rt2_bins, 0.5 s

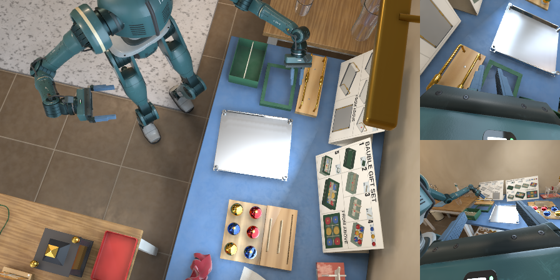R 310 -300 407, 48 87 -7, 88 -48 6, 110. L 573 418 144, 55 -39 -74, -58 -82 0, 26. Base. Camera 1021 -369 1802, -26 18 -95, 59 81 0

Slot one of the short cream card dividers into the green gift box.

0 128 128 128 128 128 128 0 128 128 128 128 128 128 194 187 87 122
